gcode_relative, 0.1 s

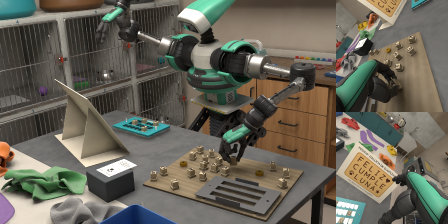R 479 -131 425, 0 0 -100, 100 0 0, 96, tips 15 -12 123, 21 106 124, 4 106 125, -13 107 122, -28 104 102. L 385 530 51, 1 0 -100, -73 68 0, 15, tips 15 -33 124, 24 -63 125, 6 -62 125, -10 -40 61, -21 -40 55. Base. Camera 1272 1498 667, -52 -80 -32, -83 56 -6

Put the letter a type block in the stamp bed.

T2 G91 G1 X10.6 Y-14.3 Z10.3 A0.0 B0.0 C1.5 S0.3
